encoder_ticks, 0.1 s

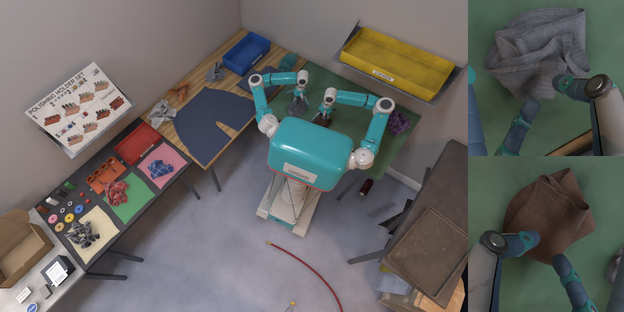R joints 105 28 -77 104 102 -85 44, 359 10 899, 0 -1 -100, 60 80 0, 20, tips 0 -17 123, 95 0 110, 0 17 123, -95 0 110. L joints 79 59 -56 115 -85 101 -119, 418 210 903, -1 1 -100, -98 21 1, 21, tips 0 17 123, 90 0 114, 0 -17 123, -94 0 110. Torso joints 327. Base. Camera -753 -31 2350, 37 27 -89, 46 -89 -8
3248,2364,1167,3228,3208,1084,2549,20,0,-17,123,95,0,110,0,17,123,-95,0,110,2947,2720,1416,3354,1084,3196,690,21,0,17,123,90,0,114,0,-17,123,-94,0,110,327,0,0,2048

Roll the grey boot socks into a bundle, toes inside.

3248,2364,1167,3228,3208,1084,2549,21,0,-17,123,96,0,109,0,17,124,-97,0,108,2944,2715,1418,3351,1080,3193,611,21,0,17,124,94,0,111,0,-17,123,-97,0,108,327,0,0,2048
